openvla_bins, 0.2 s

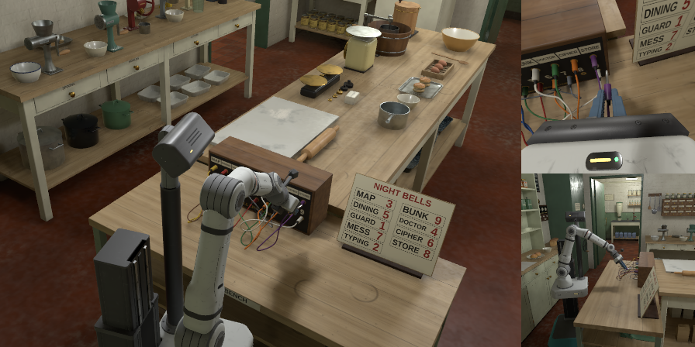R 111 127 1878, 38 41 83, 75 39 -53, 13. Base. Camera 1297, 6 -84 -54

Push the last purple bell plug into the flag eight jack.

109 125 142 129 110 117 1 128 128 128
